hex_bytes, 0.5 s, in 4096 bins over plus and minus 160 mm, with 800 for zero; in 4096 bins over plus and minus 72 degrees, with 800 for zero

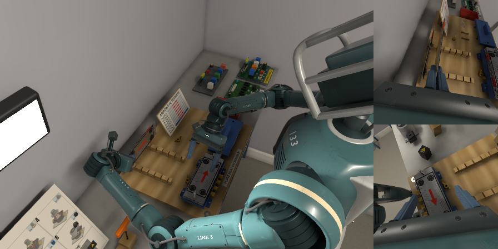R 68 811 619, -29 83 -48, -79 8 61, 91. L -188 820 644, 31 67 68, 91 0 -42, 3. Base. Camera 946, 2 71 71, 100 -2 0

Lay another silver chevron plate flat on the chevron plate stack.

8B29976B878E8DAA282BD9B592868987F88068EFFC800800800
